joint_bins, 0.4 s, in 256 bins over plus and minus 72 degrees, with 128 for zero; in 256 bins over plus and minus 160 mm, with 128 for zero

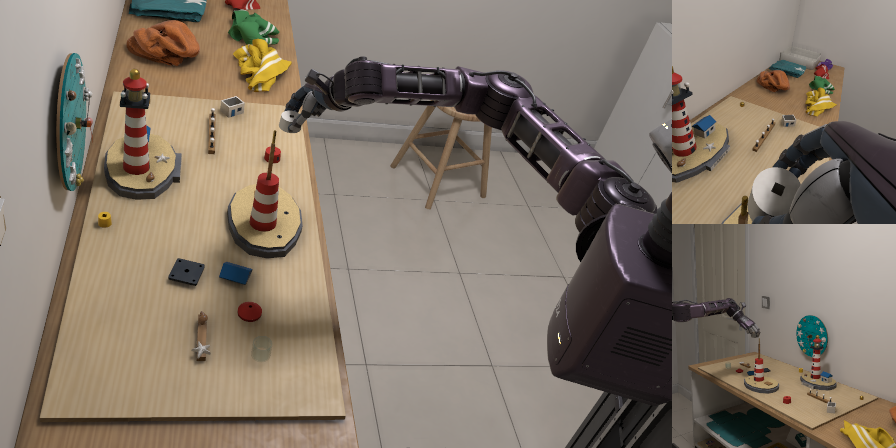R joints 95 56 -93 83 50 -73 113, 635 -371 306, 46 17 -87, 35 -94 0, 37, tips 14 14 105, 20 63 105, 5 63 105, -9 36 47, -18 35 43. Torso joints 717. Base. Camera 409 763 1032, 7 -76 -64, -96 -22 17

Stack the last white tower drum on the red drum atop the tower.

125 120 128 115 129 132 122 69 127 128 128 128 128 128 128 128 128 128 128 128 128 128 128 128 128 128 128
